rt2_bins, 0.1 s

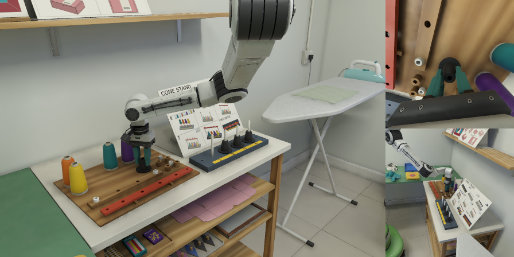R 799 -213 845, 0 0 -100, 98 18 0, 31. Base. Camera 176 641 1396, 40 -84 -38, -91 -42 -2

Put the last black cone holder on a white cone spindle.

0 127 128 138 128 128 128 186 128 128 128
